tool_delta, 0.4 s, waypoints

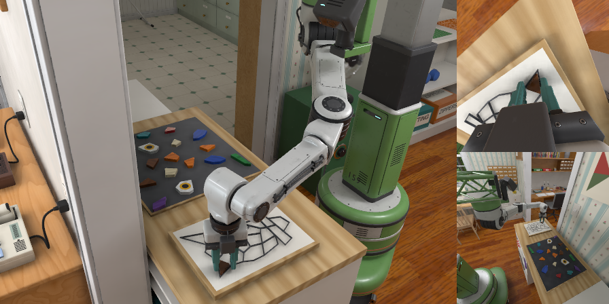R 11 779 704, 0 100 0, -99 0 -15, 30. Base. Camera 818, 1 55 84, 100 -3 0

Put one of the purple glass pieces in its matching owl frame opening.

R499500491500500500509
